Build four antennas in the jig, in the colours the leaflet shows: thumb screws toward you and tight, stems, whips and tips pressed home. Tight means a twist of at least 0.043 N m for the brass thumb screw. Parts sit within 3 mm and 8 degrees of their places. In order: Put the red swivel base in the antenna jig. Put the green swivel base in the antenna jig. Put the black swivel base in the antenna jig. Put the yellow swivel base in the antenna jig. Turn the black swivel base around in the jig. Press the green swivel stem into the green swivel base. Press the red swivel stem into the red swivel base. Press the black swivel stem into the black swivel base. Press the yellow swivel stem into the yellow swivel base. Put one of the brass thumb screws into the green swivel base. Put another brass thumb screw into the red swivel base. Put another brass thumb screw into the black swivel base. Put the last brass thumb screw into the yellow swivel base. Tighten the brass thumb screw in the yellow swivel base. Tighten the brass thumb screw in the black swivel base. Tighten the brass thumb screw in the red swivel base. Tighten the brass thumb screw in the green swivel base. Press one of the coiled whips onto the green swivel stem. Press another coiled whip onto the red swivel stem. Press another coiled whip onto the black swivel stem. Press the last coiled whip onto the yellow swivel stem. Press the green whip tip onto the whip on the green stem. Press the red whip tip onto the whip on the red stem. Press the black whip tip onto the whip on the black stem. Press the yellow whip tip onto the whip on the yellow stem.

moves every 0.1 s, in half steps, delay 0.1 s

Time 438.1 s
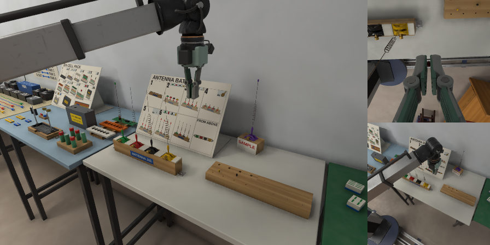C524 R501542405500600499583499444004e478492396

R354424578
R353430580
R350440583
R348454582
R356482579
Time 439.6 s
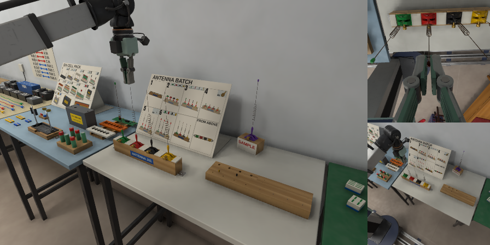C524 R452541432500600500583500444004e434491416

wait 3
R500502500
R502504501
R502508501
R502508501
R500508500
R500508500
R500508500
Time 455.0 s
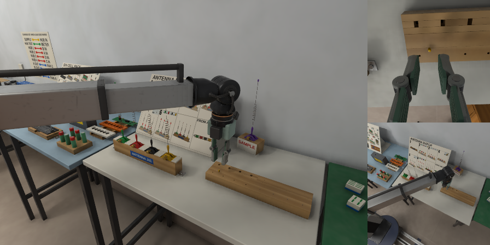C524 R528600395500600500582500443024e504542387

hold
hold
hold
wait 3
R502512501500498500492
R502524501
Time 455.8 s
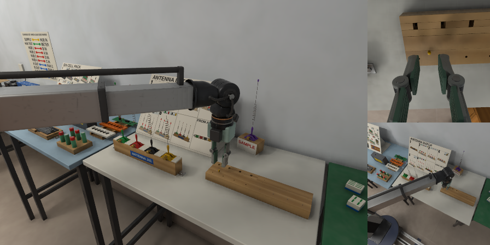C524 R528600395500600500582500443022e504542387

R502534501
R500536500
R500534500
R500530500
R500520500
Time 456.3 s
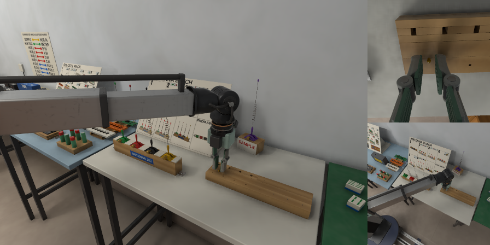C524 R528607395500600500583500444016e504548387

hold
R500504500
R500502500500500500484
hold
hold
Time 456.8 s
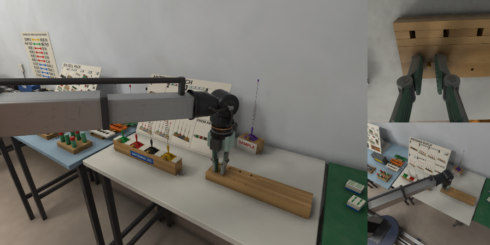C524 R528608395500600500583500444013e504549387

hold
hold
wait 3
R500484500
R499466502
R492436503
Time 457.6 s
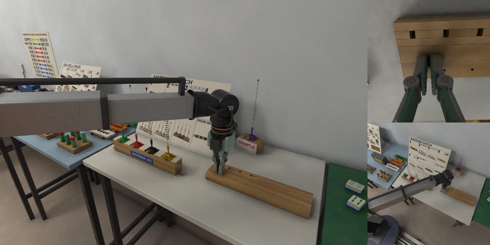C524 R528608395500600500583500444004e504549387

R484410507
R468384511
R453366516
R436358522
R426356525
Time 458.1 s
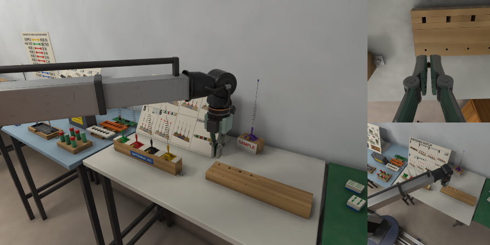C524 R523588397500600500583500444004e498529389

R420356529
R416358528
R414360529
R410364532
R408366533
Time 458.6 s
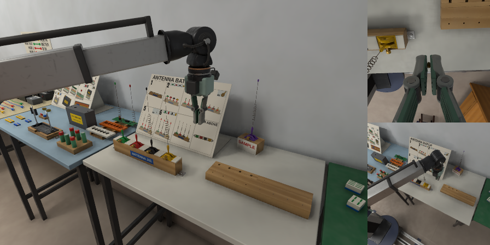C524 R509563402501600500583500444004e486510392

R406370532
R409386531
R416408529
R430448524
R450486517
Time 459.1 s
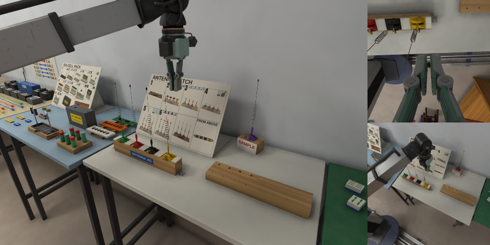C524 R492539408501600500583500444004e470489397

R470518510
R485532505
R495528502
hold
hold
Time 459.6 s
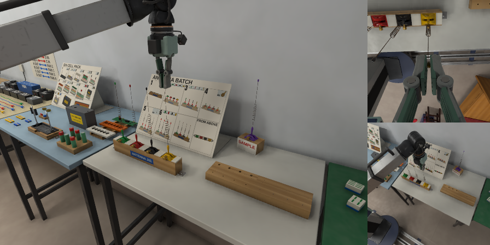C524 R485540410500600500583500444004e464490399

hold
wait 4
R500502500
R499504502
R497506501
R497508501
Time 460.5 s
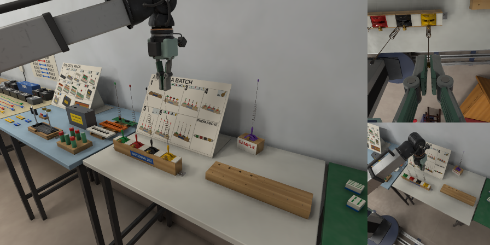C524 R485541410500600500583500444004e464491399

R500508500
R500508500
R500508500
R500508500
R500508500
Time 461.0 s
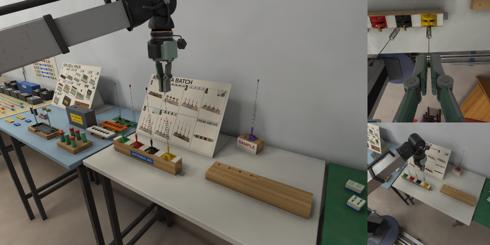C524 R485543410500600500583500444004e464492399

R500510500
hold
hold
hold
hold
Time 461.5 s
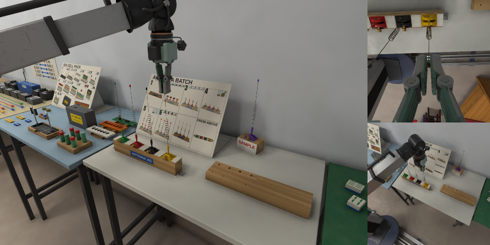C524 R485544410500600500583500444004e464493399

hold
R502502501500500500513
hold
hold
R500500500
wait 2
R500486500
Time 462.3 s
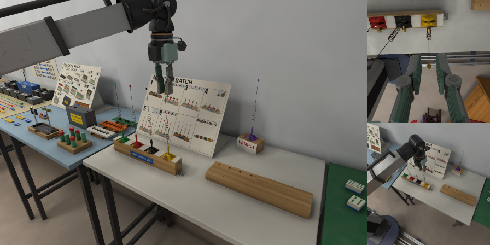C524 R485544410500600500583500444019e464493399

R498470499501500498519
R489446502507500494500
R474428505518500488500
R442422512532500478500
R412424515544500470500
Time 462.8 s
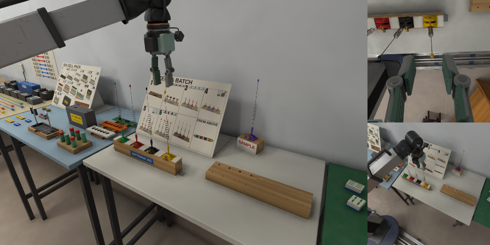C524 R482534411505600507583499444038e458485396

R394428519546500469500
R393432521544500470500
R414444516535500477500
R439458513523500485500
R465474508
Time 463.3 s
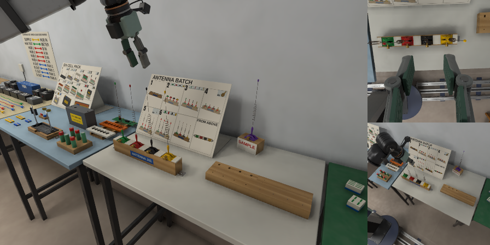C524 R464522414523592532583499444038e431480385

hold
hold
hold
hold
hold
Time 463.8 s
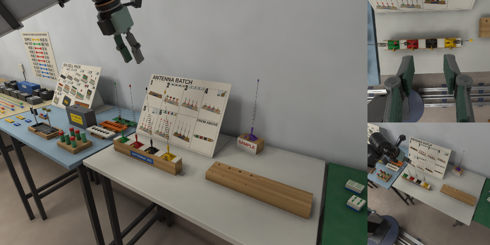C524 R462520415524591534583499444038e429479384

hold
hold
hold
hold
hold
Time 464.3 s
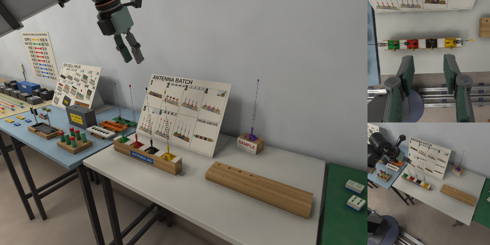C524 R462520415524591534583499444038e429479384

done
